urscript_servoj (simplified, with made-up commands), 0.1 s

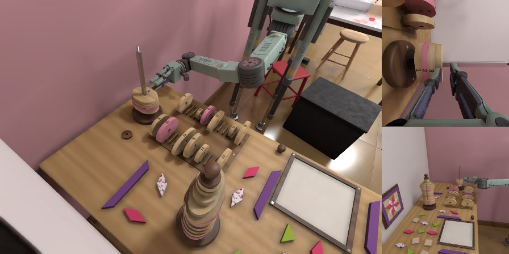R joints 1 87 111 113 6 -106 -18, 701 -406 120, 98 -18 0, 0 0 100, 20. Torso joints 594. Base. Camera 1310 16 695, -61 -24 -76, -43 90 6
servoj([0.0260, 1.5266, 1.9314, 1.9809, 0.1038, -1.8474, -0.3168])
rq_move(211)
set_torso([0.594])
set_base([0.000, 0.000, 0.0000])

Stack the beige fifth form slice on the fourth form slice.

servoj([-0.0045, 1.5522, 1.9213, 2.0615, 0.0645, -1.8422, -0.2812])
set_torso([0.592])
